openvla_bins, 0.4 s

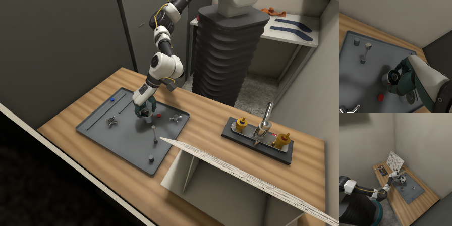R -102 -1 678, 4 65 76, -87 39 -29, 30, tips 15 15 124, 15 76 125, 6 44 67, -10 40 60, -21 40 54. Base. Camera 589, -4 -65 -76

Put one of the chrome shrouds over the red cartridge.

162 106 88 128 113 110 39 128 128 128 128 128 128 128 128 126 128 129 127 128 129 126 128 128 128
